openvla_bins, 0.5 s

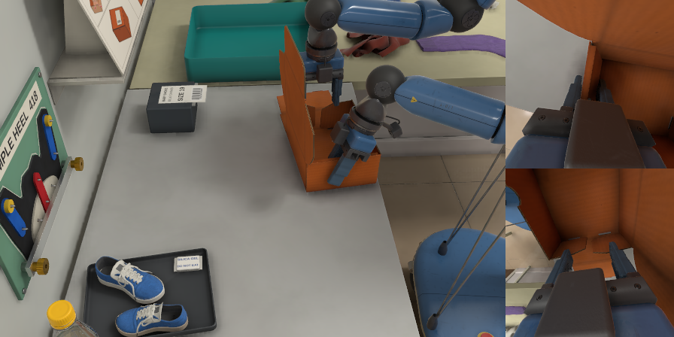R 155 -159 1307, 4 76 65, -99 13 -10, 71. L 172 11 1187, -38 77 50, -14 -59 80, 31. Base. Camera 826, -3 -76 -65

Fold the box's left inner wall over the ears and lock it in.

128 128 128 128 128 128 193 128 129 128 128 128 128 35 128 128 128
